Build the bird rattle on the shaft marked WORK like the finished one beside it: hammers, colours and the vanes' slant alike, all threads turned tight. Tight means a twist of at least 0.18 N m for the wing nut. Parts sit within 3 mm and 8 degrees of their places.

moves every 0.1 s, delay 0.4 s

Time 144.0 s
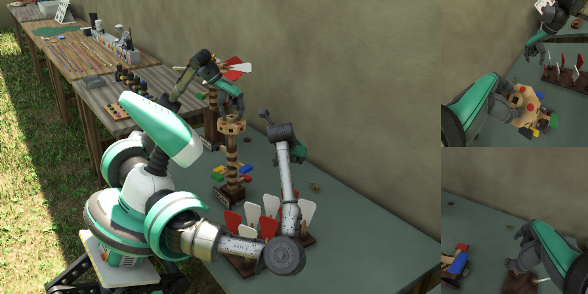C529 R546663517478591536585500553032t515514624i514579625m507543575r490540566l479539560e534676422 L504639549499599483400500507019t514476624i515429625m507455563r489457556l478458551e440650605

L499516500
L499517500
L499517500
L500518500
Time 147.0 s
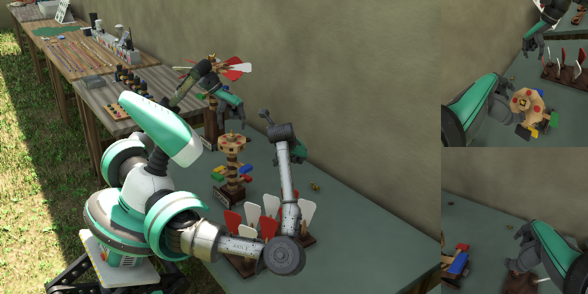C529 R546663517478591536585500553032t515514624i514579625m507543575r490540566l479539560e534676422 L505646551499599483400501508043t515492625i515412627m507456574r490459565l478460559e439656608

hold
L499495510496492503500t500492502i500502501
L501493521491483505500t500486502i500508502e490494502
L509500528489477507500t500485500i500511502
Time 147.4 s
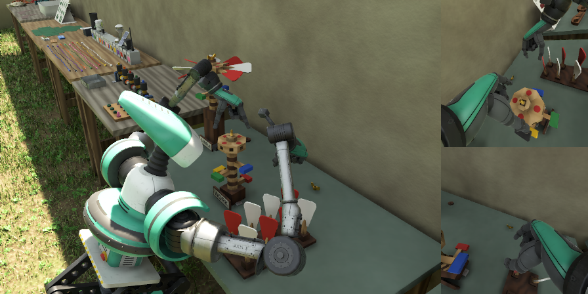C529 R546663517478591536585500553032t515514624i514579625m507543575r490540566l479539560e534676422 L505646551499599483400501508071t515512623i515395624m507456574r490460566l479461559e439656608

L519510529489473508500t500488496i500512501
L525523530489472508500t500490491i500506499
L527530531490472508500t501488484
L525535534492471508500t501491486i500505491
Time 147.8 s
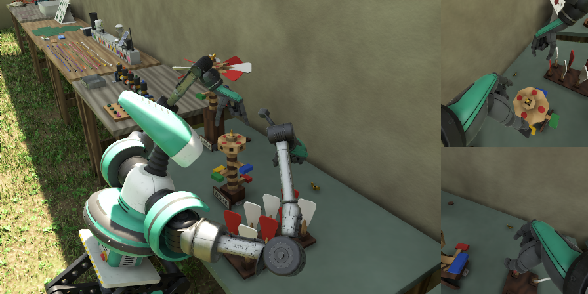C529 R546663517478591536585500553032t515514624i514579625m507543575r490540566l479539560e533676421 L505645556498597475400495492059t515503625i515401626m507456575r490460566l478461559e437655609

L522539535494471508500t500496491i500510484
L520542536495471507500t500498497i501510483
L519543537496471507500t500497499i500501500m500500499e500511503
L516543537498472507500t500491498i500505503m500500497r500500498l501499498e501508502
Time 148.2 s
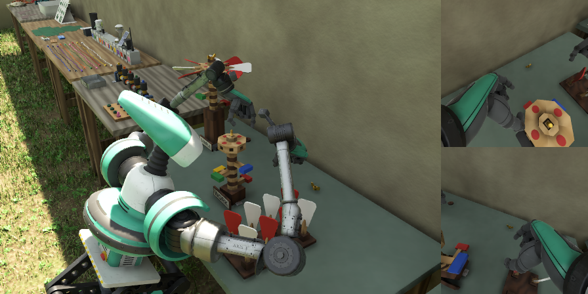C529 R546663517478591536585500553032t515514624i514579625m507543575r490540566l479539560e533676421 L518657570500590457417476450036t516486610i515412625m507456575r490460566l478461559e437659610

L513542538500472507500t500499500i500500499m499500500r500500501l501500500
L510540539501472506500t500495499i501508492m500500499r500500499l501500499
L508540540502473505500t501492498i502511492m500500497r500500497l500500498
L505540542504473505500t500504500i500497498m500500501r500500501l500500501
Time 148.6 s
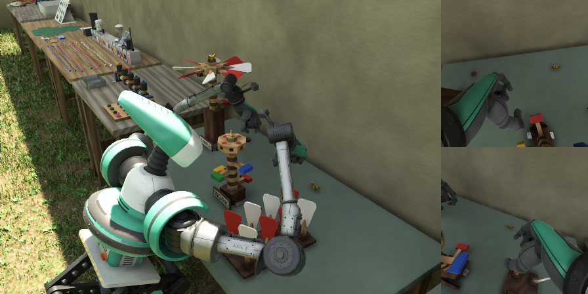C529 R546664517478591536585500553032t515514624i514579625m507543575r490540566l479539560e533676421 L526673584507588453443465425030t516483607i515419614m507456574r490460566l478461559e437663611

L502539543506473505500t500505500i500496499
L498536545507473504500t499508501i499493500r500500502l500500502e504506499
L494533546508473504500r500500501
L490527548510473503500
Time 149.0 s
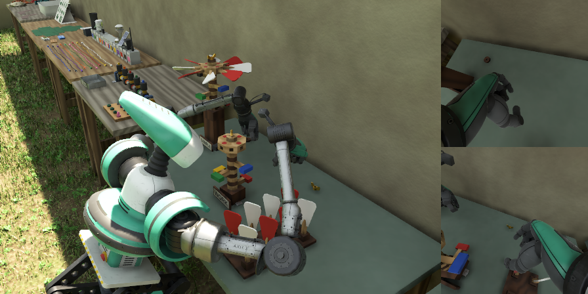C529 R546663517478591536585500553032t515514624i514579625m507543575r490540566l479539560e534676422 L532693604518590461486463408017t517475605i517430608m506456571r490460564l479461557e440669611

L487525549512474503500
L484518551513476503500
L483512552513477502500e505501498
L487505553513479501500
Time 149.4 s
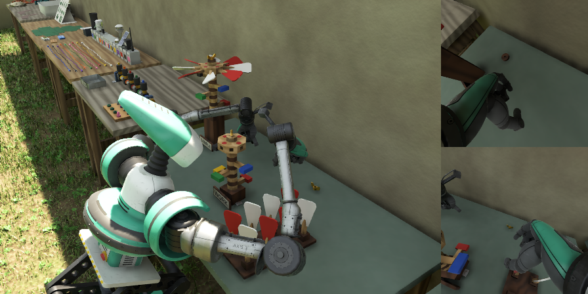C529 R546663517478591536585500553032t515514624i514579625m507543575r490540566l479539560e533676421 L531708625525595480526474407028t516483606i516423608m506456574r490460566l478461559e441672611

L492500552513482501500
L497498543511486501500
L500498531508490500500
L501497516
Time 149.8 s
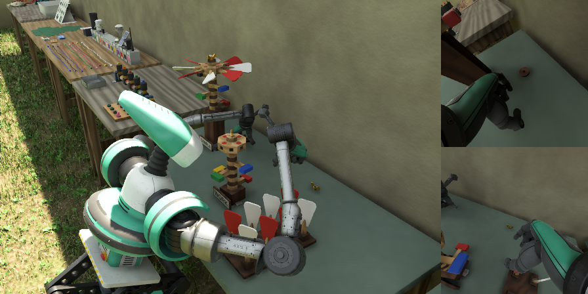C529 R546663517478591536585500553032t515514624i514579625m507543575r490540566l479539560e534676421 L525714645525597504554489417028t516483607i516423608m506456574r490460566l478461559e443674610

L501498504502499500500
hold
hold
L500500500
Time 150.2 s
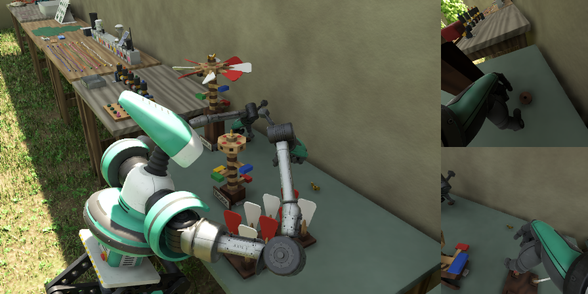C529 R546663517478591536585500553032t515514624i514579625m507543575r490540566l479539560e534676421 L524714663522595521569500428028t516483607i516423608m506456574r490460566l478461559e451674606

hold
L501503503
L504508508
L506514511
L506516510
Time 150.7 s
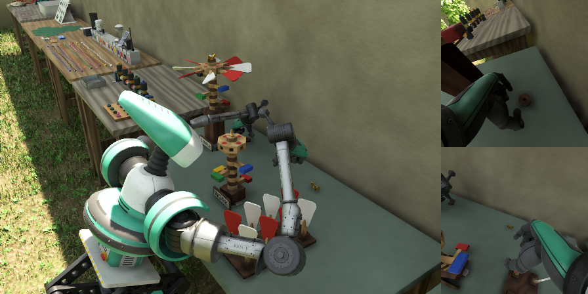C529 R546663517478591536585500553032t515514624i514579625m507543575r490540566l479539560e534676421 L525714663522595522569501428028t516483607i516423608m506456574r490460566l478461559e452674605

L504516507
L502515504
L501511501
L500505500
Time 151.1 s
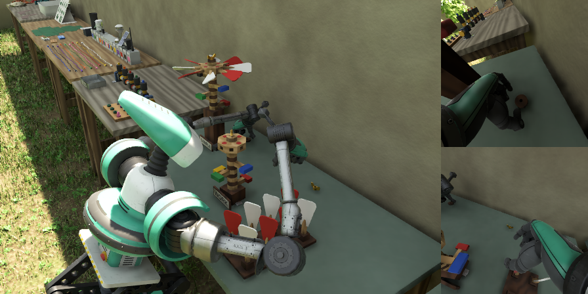C529 R546663517478591536585500553032t515514624i514579625m507543575r490540566l479539560e534676421 L526717666521595522569501428028t516483607i516423608m506456574r490460566l478461559e455676602

hold
hold
hold
L500500500
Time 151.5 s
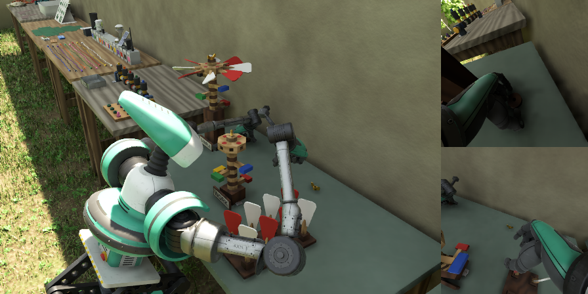C529 R546663517478591536585500553032t515514624i514579625m507543575r490540566l479539560e534676421 L527724668521595522569501428028t516483607i516423608m506456574r490460566l478461559e459679599

L500502500
L500504499
L500504499
L499504500
L500499500t500501500
